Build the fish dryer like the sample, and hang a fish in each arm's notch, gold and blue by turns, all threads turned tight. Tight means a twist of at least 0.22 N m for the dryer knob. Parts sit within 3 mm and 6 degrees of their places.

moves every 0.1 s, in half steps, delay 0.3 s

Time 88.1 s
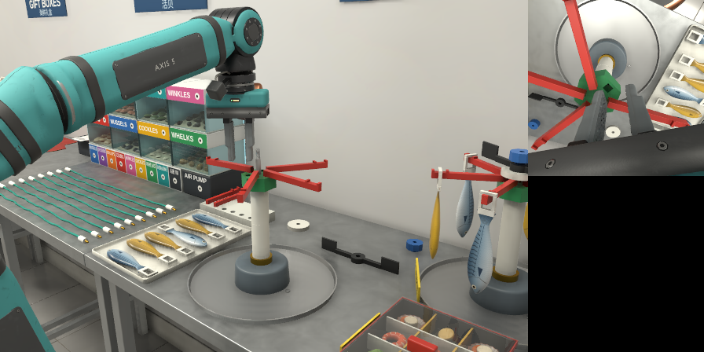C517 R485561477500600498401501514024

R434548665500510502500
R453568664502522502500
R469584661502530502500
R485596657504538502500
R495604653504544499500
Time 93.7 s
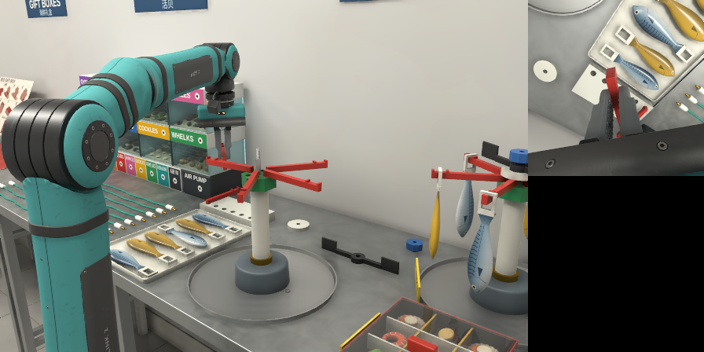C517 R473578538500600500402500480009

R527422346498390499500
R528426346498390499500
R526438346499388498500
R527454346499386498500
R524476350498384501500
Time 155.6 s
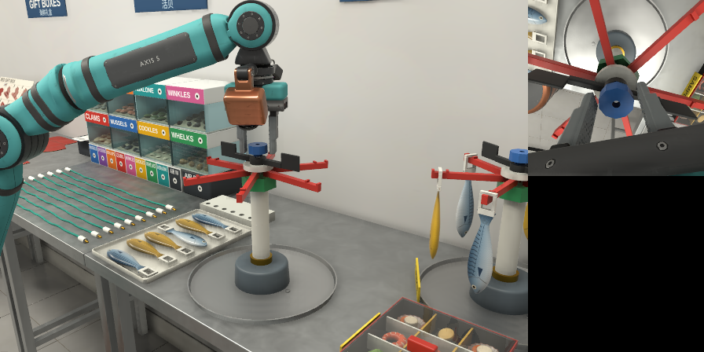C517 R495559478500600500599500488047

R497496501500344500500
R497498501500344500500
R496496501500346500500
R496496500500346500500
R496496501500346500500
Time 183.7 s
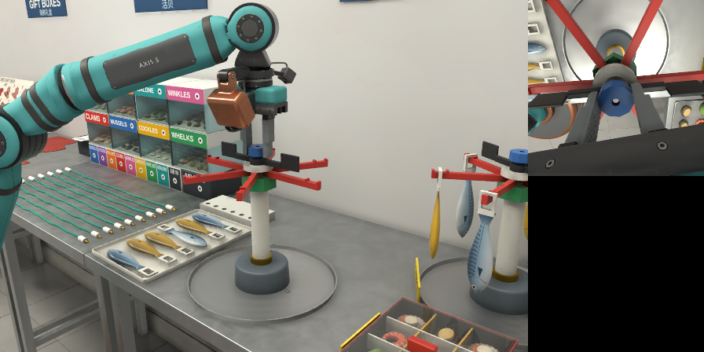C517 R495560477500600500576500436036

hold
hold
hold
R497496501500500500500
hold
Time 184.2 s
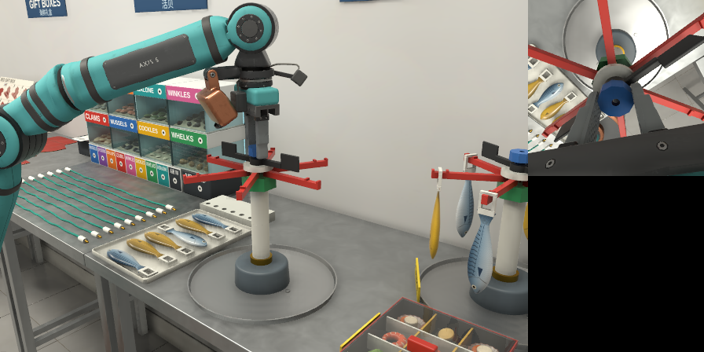C517 R495560477500600500539500408036

hold
hold
R497496501500500500500
hold
hold
hold
R497496501500500500500
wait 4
R497496501500500500511
hold
hold
R496498500
R497498501498480499500
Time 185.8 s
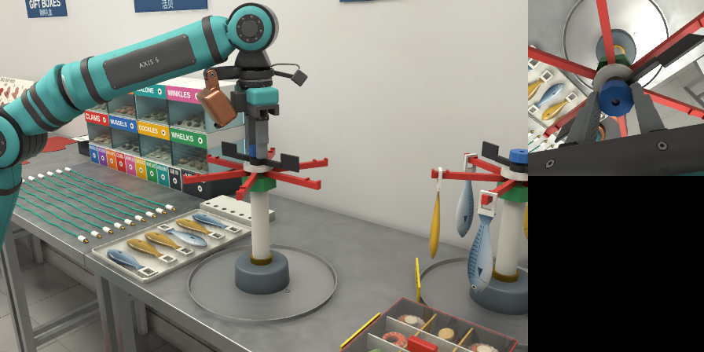C517 R495560477500600500538500407037

R497498503498442499500
R500498504498402499500
R500498504500372500500
R499496502500358500500
R497496500500350500500
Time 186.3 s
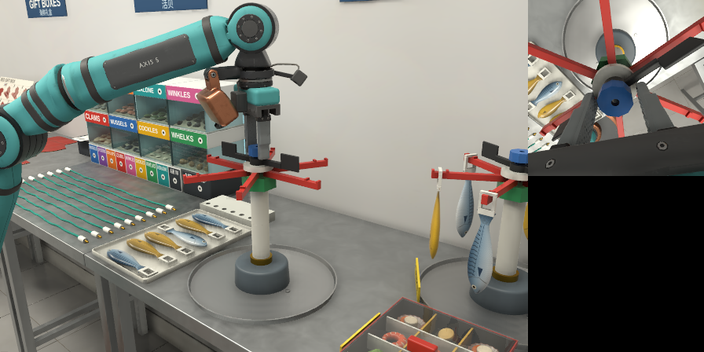C517 R495560477500600500546500411047

R496496501500346500500
R496496502500344500500
R496498503500344500500
R498498502500346500500
R496498501500346500500
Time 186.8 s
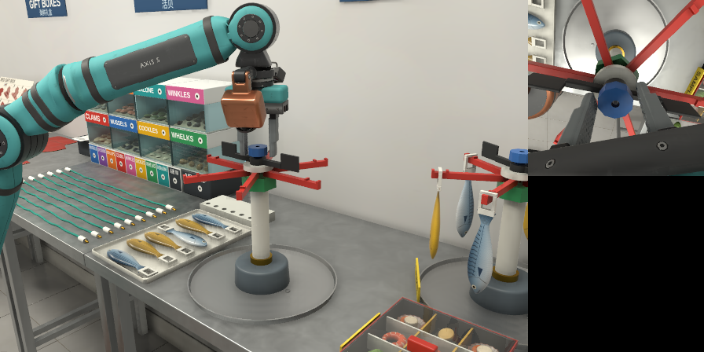C517 R495560477500600500598500482047

R496496500500346500500
R497496500500356500500
R497496500502396499500
R498496501502440499500
hold
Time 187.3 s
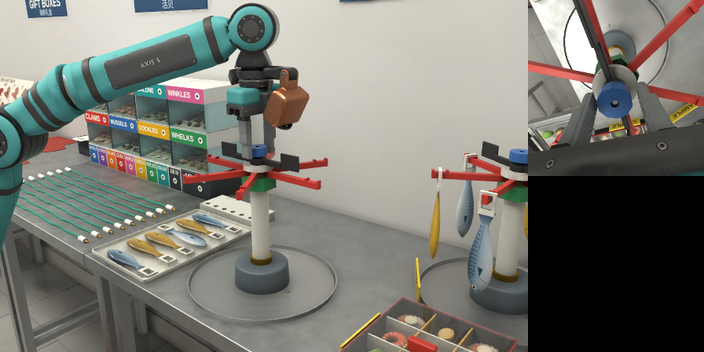C517 R495560477500600500565501576047

R496496501
hold
hold
R496498501500500500460
R496498501500500500460
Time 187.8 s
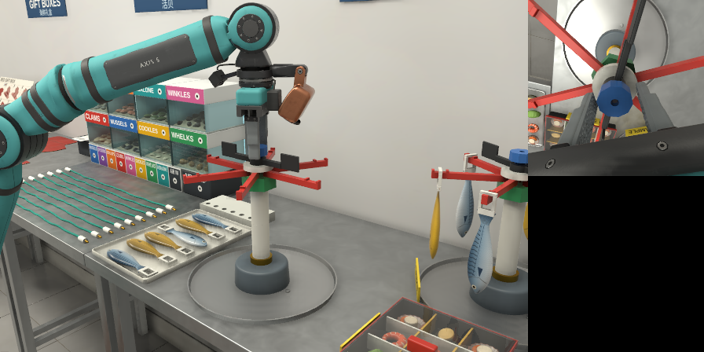C517 R495560477500600500524500597047

R497496503500500500463
hold
R497496503500506500500
R497496503500532500500
R497496503498560500500
R497496503498584501500
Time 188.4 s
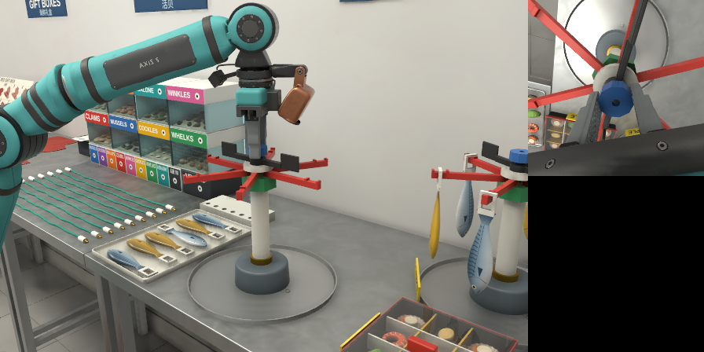C517 R495560477500600500524500597035

R497496503500590500500
R497496504500586500500
R497496502500576500500
R497496503500568500500
R497496503500564500500
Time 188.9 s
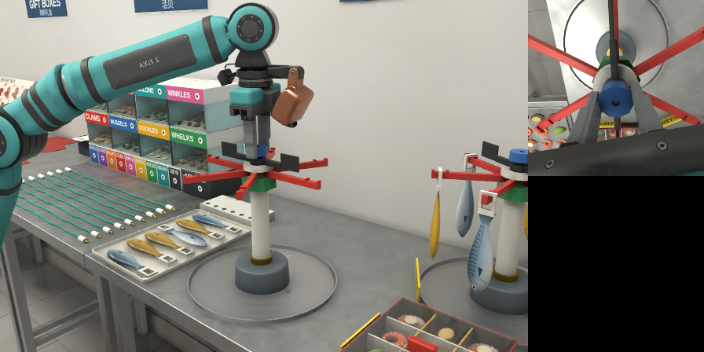C517 R495560477500600500557500582035

R498496503500562500500
R498496503500562500500
R498496504500562500500
R497496503500564500500
R497496503500564500500
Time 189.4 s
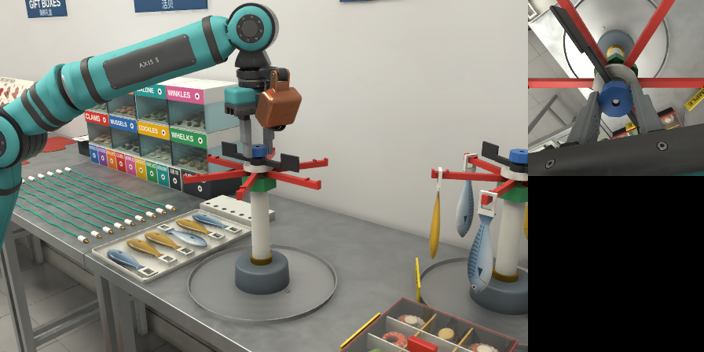C517 R495560477500600500588500548035

R497496503500560500500
R497496504500550500500
R498496504500538500500
R498496504500530500500
R498496504500524500500
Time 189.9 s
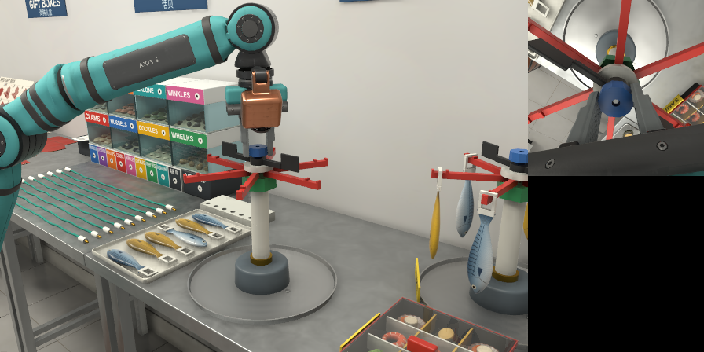C517 R495560477500600500600500509035

R498496504500524500500
R496496500500494500500
hold
hold
hold
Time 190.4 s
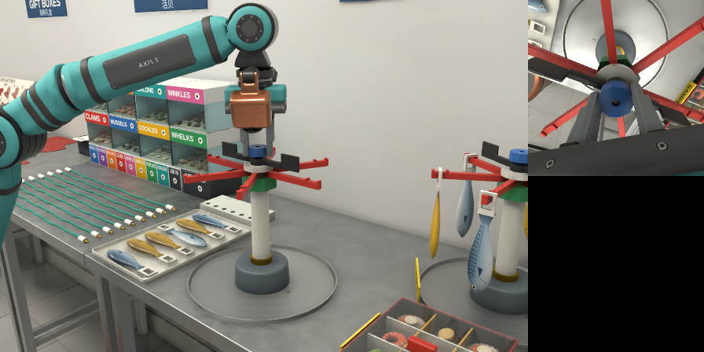C517 R495560477500600500599500487035

hold
R496496500500506500500
R496496500500514500500
hold
R496496500500512500500
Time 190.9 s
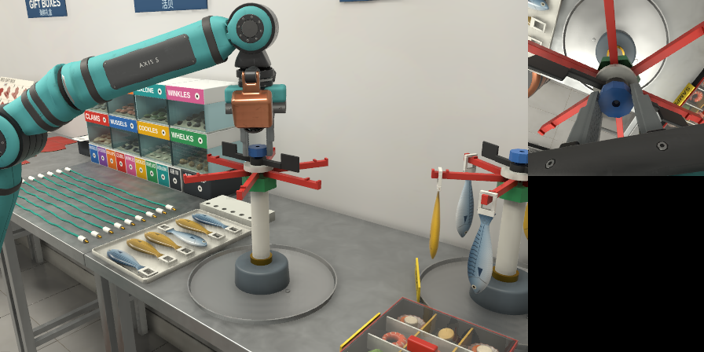C517 R495560477500600500600500493034

hold
hold
hold
R496496500500504500520
hold
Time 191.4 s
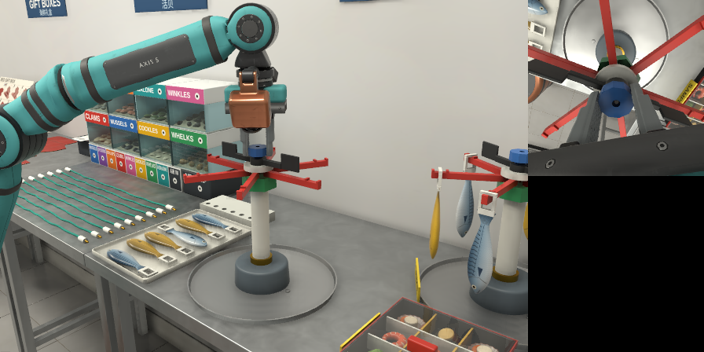C517 R495560477500600500599500488034

R498498500500502500500
R498498502
R498494502
R493472505
R487448510
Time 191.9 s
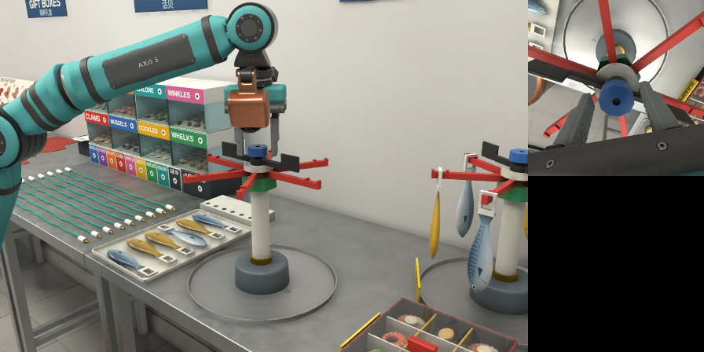C517 R495560477500600500599500486054

R466428529
R444422548
R435432557
R439450553
R460472536
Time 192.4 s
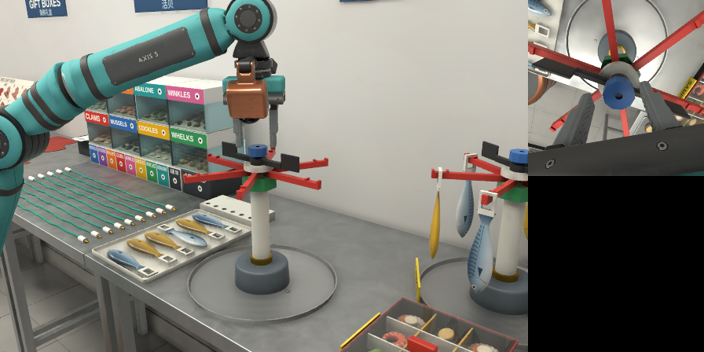C517 R494555478500600500599500486054

R478486519
hold
hold
hold
hold
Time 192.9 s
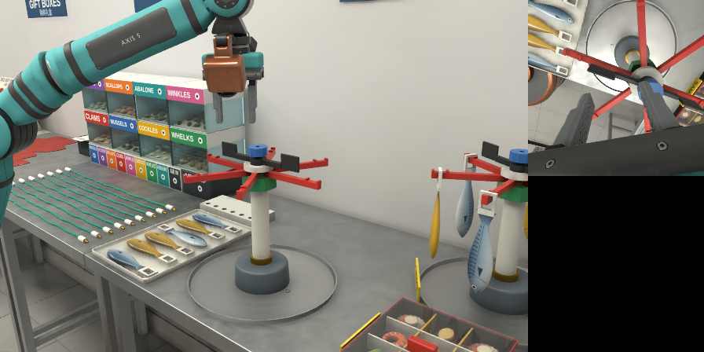C517 R484546487500600500599500486054

hold
hold
R494496501
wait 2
B501497500
B505487500
B510473500
R502500498 B515460500
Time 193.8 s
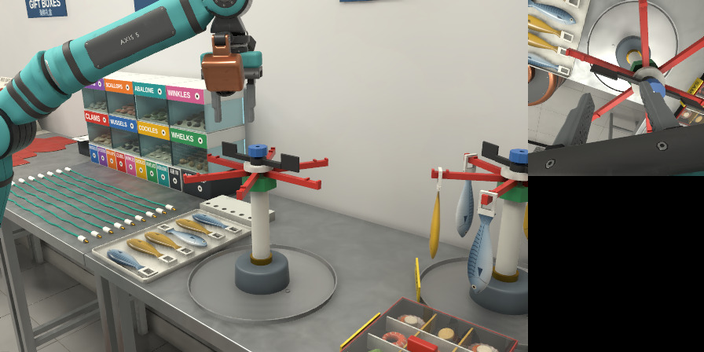C517 R484545487500600500599500486054

B519450500
B522443500
B523440500
B522442500
B520448500
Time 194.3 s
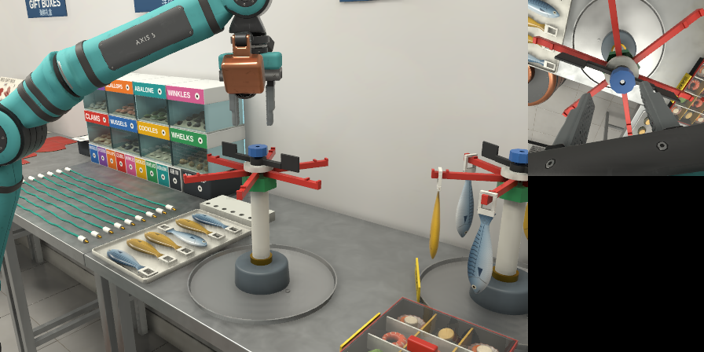C517 R495545477500600500599500486054

B517457500
B512469500
B506483500
hold
hold
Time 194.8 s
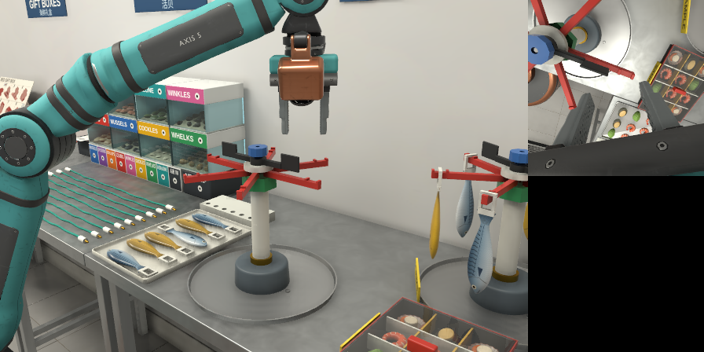C517 R517545457500600500599500486054

hold
hold
hold
hold
hold
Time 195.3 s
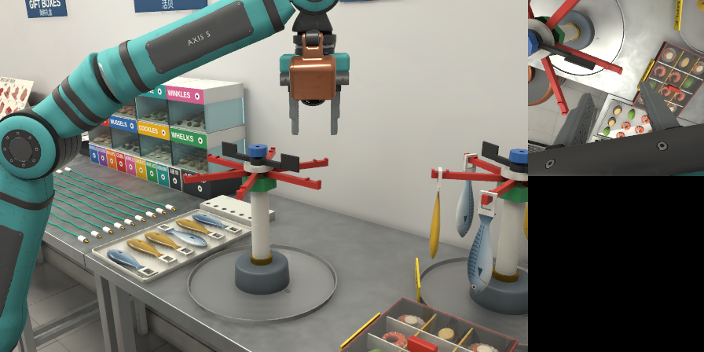C517 R520545454500600500599500486054

R473498508492506501483
R446502517484512502500
R404506534474518504500
R373512545464518506500
R353522554459512508500
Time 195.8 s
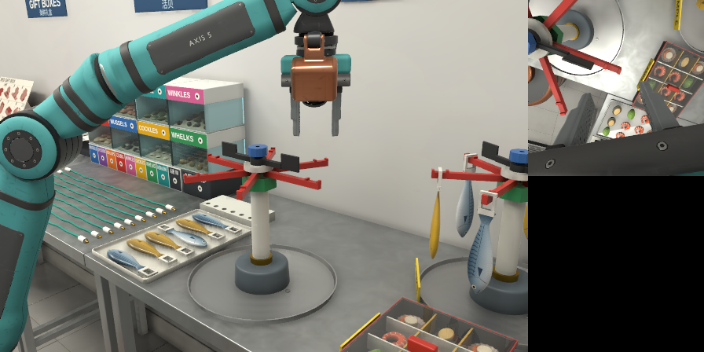C517 R520545454500600499599500486044

R344530562457504509500
R345540567459492508500
R348548571461480507500
R353556575464468506500
R358562577466458505500
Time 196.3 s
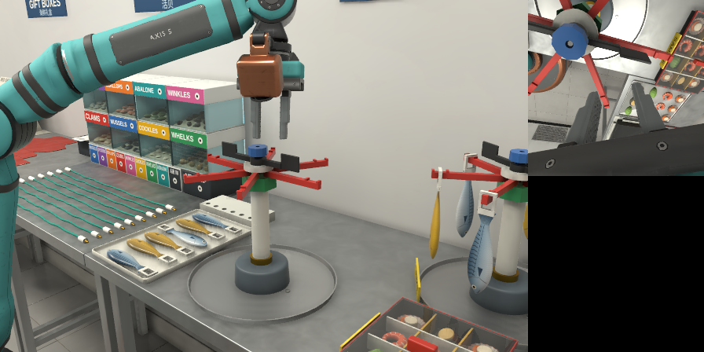C517 R497549462495597478597500477037

R364568578468452503500
R371574579468448499500
R384588582472444497500
R401604582478440497500
R426624580484436496500
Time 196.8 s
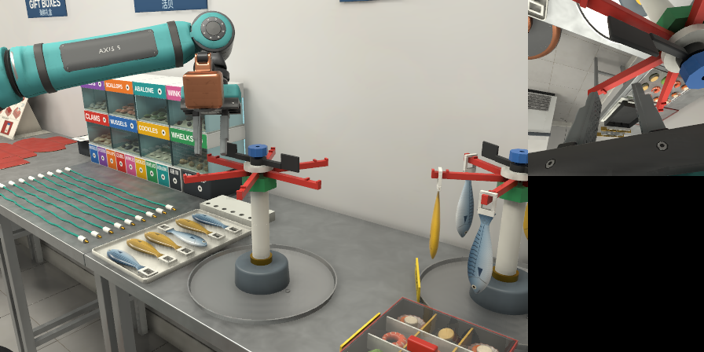C517 R470560476499588453600500497037

R450642578492432498500
R479656573500432500500
R499662568506434502500
R516662562509438505500
R521656553508444505500
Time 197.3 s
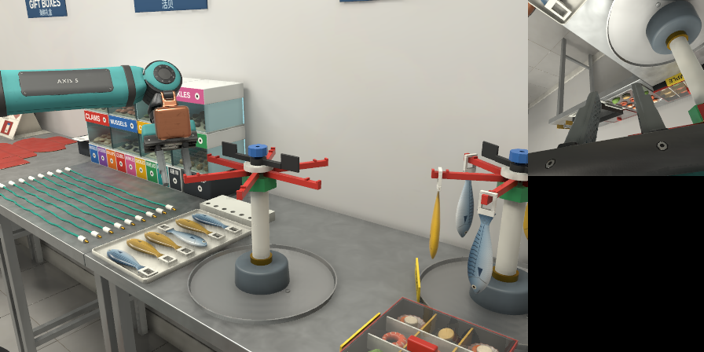C517 R452581492522580444593500537037

R519630539508458506500
R513600525506474502500
R506560511504488501500
hold
hold
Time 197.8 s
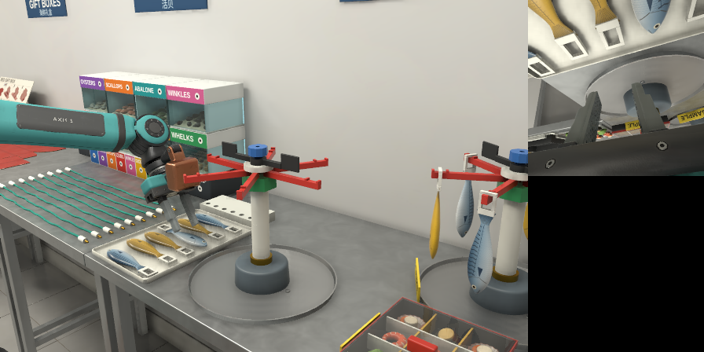C517 R453611504540582459571501570037

R500500500
hold
hold
hold
hold
R500498497
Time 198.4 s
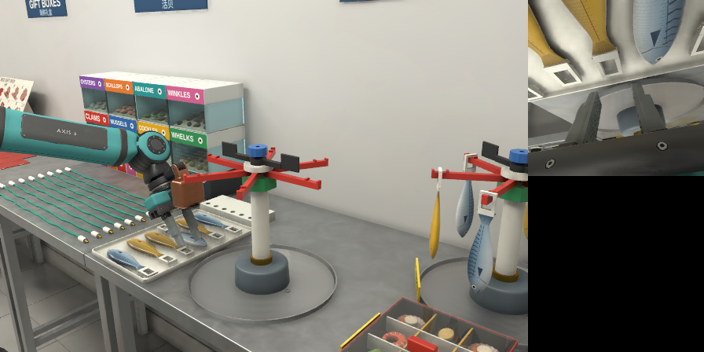C517 R454619505541583462567500574037

hold
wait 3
R499516499
R497532497
R497542497
R499540499
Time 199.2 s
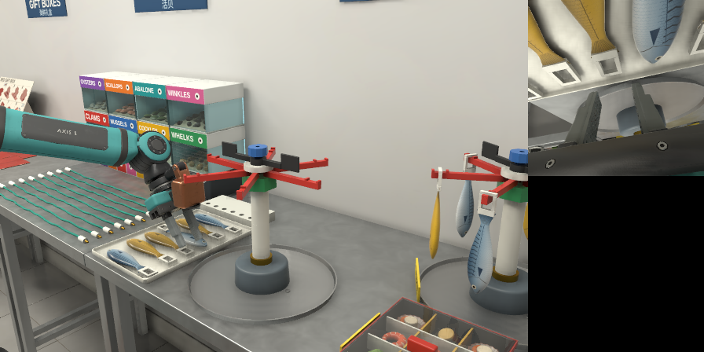C517 R454619505541583462568500574037

R499528499
hold
hold
R497500500500502500497
hold
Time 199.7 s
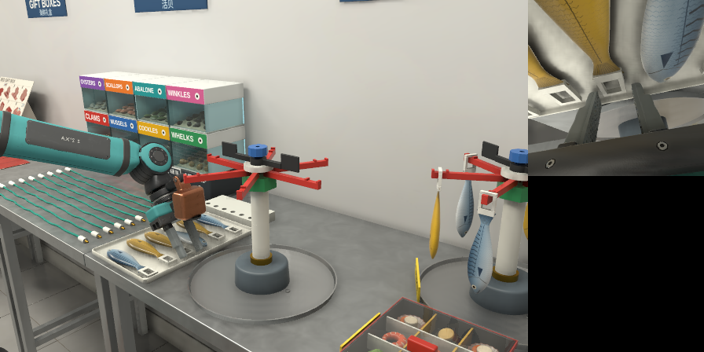C517 R454626505541583462568500574037

R499498499500500500497
hold
R499498499500500500497
hold
R499498501500500500497
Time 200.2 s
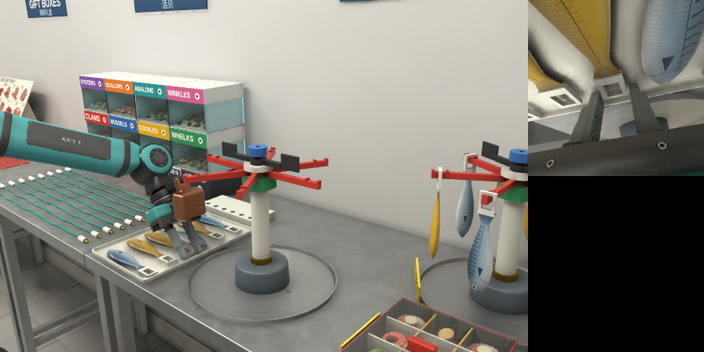C517 R454627505541583462568500573031

hold
R499498499500500500497
R499498499
hold
hold
R499468499
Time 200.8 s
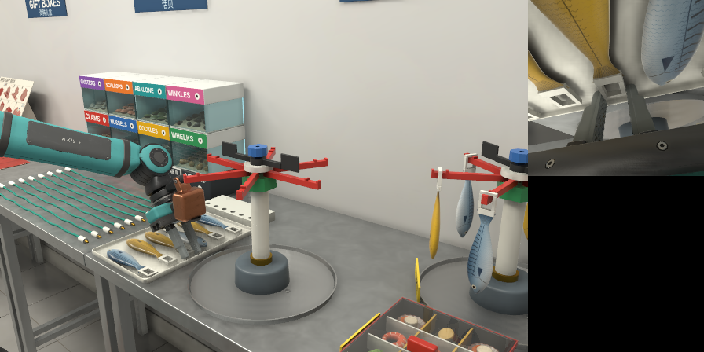C517 R454627505541583462568500573025

R497438500501500501500
R491396505507500507500
R484370512514500515500
R475356520522500521500
R471354524527500529500
R466366528534500537500
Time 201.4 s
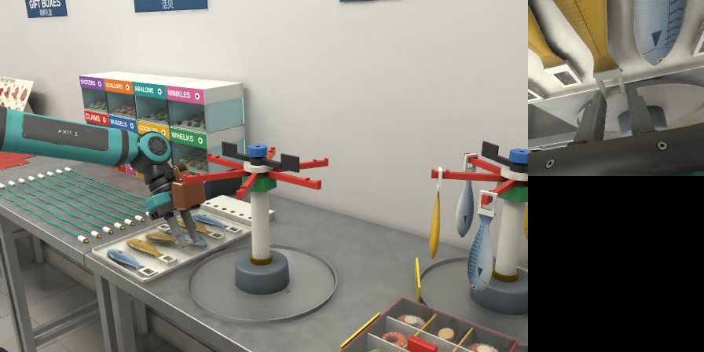C517 R454617505540584463568500573024

R465378530541500544500
R466392531546500550500
R465394533549500553500
R466384537545498548500
R476376542537496540500
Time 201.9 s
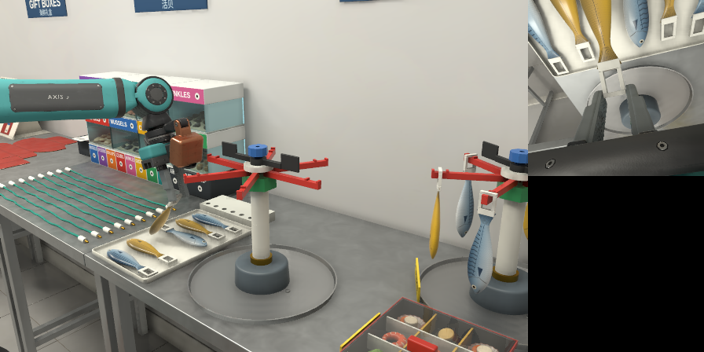C517 R448591510520596481568500573024

R526400549526488528500
R588434555515482519500
R642472561509474513500
R672492559505472509500
R683500545504472505500
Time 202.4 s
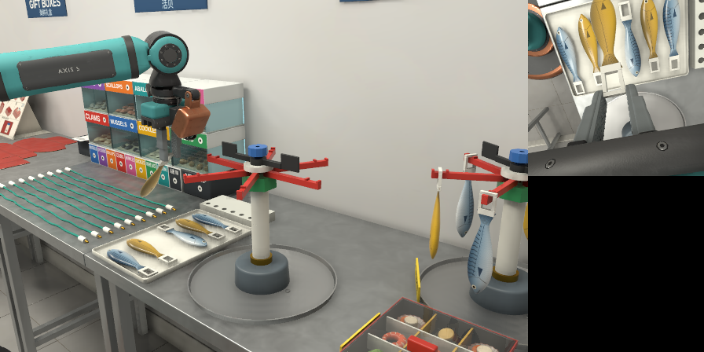C517 R445570518493600507566499575024

R686500529502476503500
R689498509500480500500
R689494489499486498500
R687492463497492495500
R683488442497496490500
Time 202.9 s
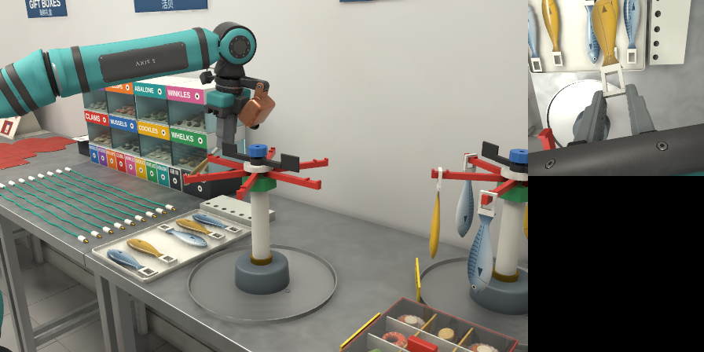C517 R478568527486599508551500586024

R677486423494500489500
R672484411493504488500
R664484395493508486500
R652484381492510486500
R626486359493512488500
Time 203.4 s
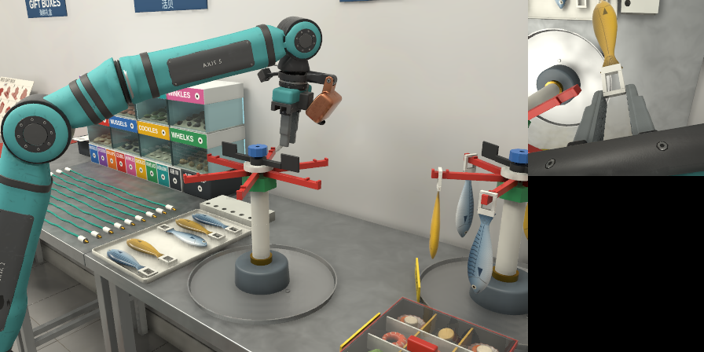C517 R514566519490599505547500588024

R596490340494514490500
R554496323495516491500
R516500315496518493500
R478502313495520496500
R454506317496520498500
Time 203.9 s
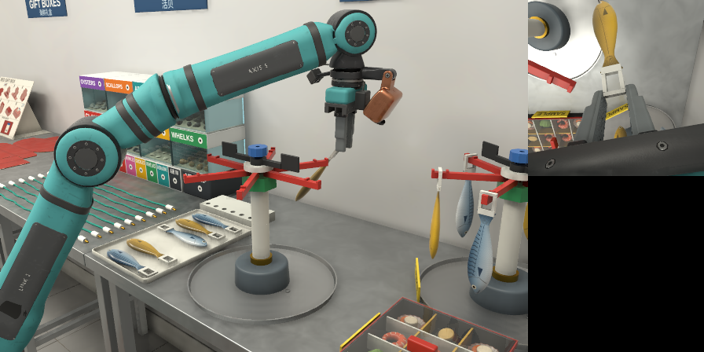C517 R541564494498600502553500585024

R440506322497520500500
R433508338500518500500
R431506387500514500500
R433504441
R449500484
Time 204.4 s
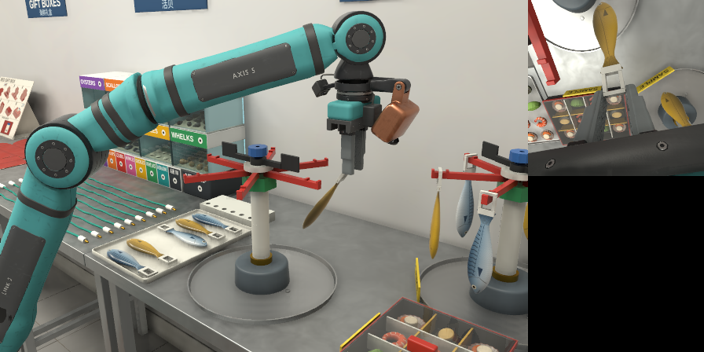C517 R537565458500600500563500578024

R467498499497502500500
hold
hold
hold
hold
